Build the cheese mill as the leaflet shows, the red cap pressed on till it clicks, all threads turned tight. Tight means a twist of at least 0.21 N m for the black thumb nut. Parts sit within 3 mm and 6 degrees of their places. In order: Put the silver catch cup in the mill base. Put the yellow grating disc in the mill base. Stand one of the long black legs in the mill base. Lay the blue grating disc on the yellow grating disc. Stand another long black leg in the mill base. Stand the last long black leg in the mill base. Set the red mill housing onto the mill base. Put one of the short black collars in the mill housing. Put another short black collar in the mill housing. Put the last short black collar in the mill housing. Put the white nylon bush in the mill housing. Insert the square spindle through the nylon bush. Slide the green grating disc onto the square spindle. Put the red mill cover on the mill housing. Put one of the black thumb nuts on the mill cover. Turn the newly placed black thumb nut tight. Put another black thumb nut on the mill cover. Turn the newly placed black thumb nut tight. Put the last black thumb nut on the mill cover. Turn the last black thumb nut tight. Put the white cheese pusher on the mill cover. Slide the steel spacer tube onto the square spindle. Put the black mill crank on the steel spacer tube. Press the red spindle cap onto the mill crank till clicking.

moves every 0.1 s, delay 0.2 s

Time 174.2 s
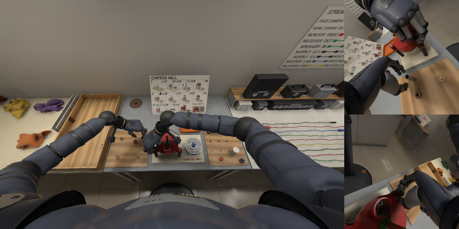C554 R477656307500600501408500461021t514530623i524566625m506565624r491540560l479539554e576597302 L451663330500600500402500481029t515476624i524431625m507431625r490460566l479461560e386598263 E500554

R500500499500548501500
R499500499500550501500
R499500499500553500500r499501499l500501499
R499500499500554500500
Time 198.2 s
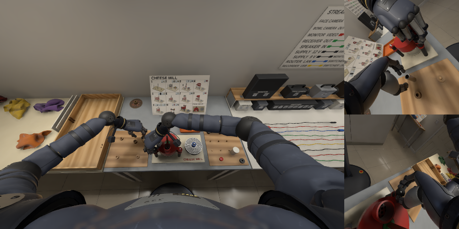C554 R478657307500600500405500468021t515530624i523566625m506567625r490541558l479540552e577600298 L451663330500600500402500481029t515476624i524431625m507431625r490460566l479461560e386598263 E500554

R500500501500550500500r500501499
R500500501500552500500
R500500501500553500500
R500500501501554499500e467529460
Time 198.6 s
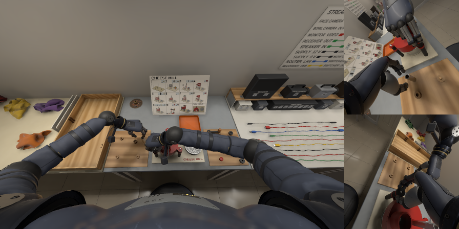C554 R478657306499600499408499540021t515530624i523566625m506567625r490542556l478541551e578615281 L451663330500600500402500481029t515476624i524431625m507431625r490460566l479461560e386598263 E500554

R501500502501554499500
R501500502500554499500e452518467
R501500502500553499500t502511497i499495498m499493497
R502500501501543499500t501504499i500499499m500498499e457504483
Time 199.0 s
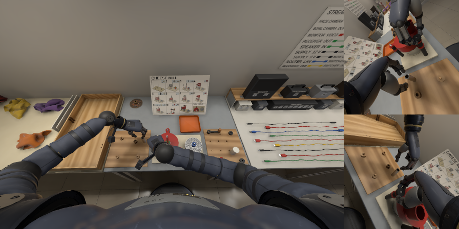C554 R477657306499600500465500594021t514530624i524566625m506568625r490543556l478541551e562626264 L451663330500600500402500481029t515476624i524431625m507431625r490460566l479461560e386598264 E500554

R502499501501529499500t501500500i500501500m500501500e475497502
R503499501500505499500t502498500i499502500m500502500e501495517
R501500501500482500500t502497500i499503500m500504500
R501500501500462500500e540493524
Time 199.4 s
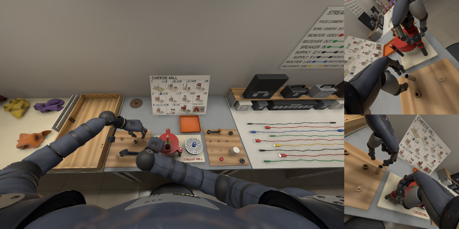C554 R478657307499600501519500598024t513528624i524567625m506567625r490543556l478541551e552626263 L451663330500600500402500481029t515476624i524431625m507431625r490460566l479461560e386598264 E500554

R500500500500449500500
R500500499500444500500e552478536
R500499499500443500500
R500499500500442501500t500499500r500499502l500499501
